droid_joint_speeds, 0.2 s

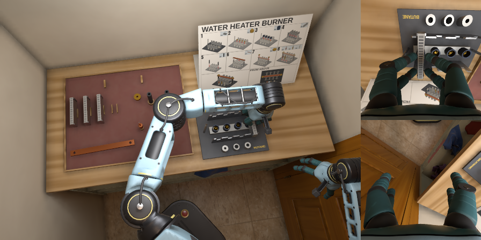R joints 77 18 -71 72 -106 100 141, 547 -78 135, 0 0 -100, 0 100 0, 112, tips 19 -66 131, 19 66 131, -19 66 131, -19 -66 131. L joints 82 38 -82 77 83 -91 4, 561 213 120, 2 0 -100, -82 57 -2, 14, tips 18 15 130, 19 -15 131, -19 -15 130, -19 15 130. Torso joints 713. Base. Camera 150 175 1077, 21 22 -95, 73 -68 0

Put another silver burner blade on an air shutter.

[0.00, 0.00, 0.00, 0.00, 0.00, 0.00, 0.00, 0.00, 0.000, 0.000, 0.000, 0.000, 0.000, 0.000, 0.000, 0.000, 0.000, 0.000, 0.000, 0.000, 0.00, 0.00, 0.00, 0.00, 0.00, 0.00, 0.00, 0.83, 0.000, 0.006, 0.005, 0.000, -0.005, 0.000, 0.000, -0.011, 0.005, 0.000, 0.015, 0.005, 0.000, 0.000, 0.000, 0.00]
